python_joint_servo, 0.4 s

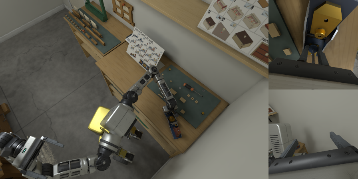R joints 59 146 46 71 -37 115 -159, -39 -273 683, 97 6 -24, 8 -99 7, 110. L joints 57 78 -75 121 -104 80 -9, 337 329 24, -1 0 -100, -79 -61 0, 29. Torso joints 438. Base. Camera 314 -164 1321, -23 41 -88, 93 37 -7
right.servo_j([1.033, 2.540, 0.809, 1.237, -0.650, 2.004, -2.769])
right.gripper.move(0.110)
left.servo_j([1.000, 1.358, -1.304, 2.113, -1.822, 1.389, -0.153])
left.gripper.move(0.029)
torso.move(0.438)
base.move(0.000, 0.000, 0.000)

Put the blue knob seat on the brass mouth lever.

left.servo_j([0.994, 1.356, -1.307, 2.110, -1.829, 1.380, -0.153])
left.gripper.move(0.021)
base.move(0.000, 0.000, -0.001)
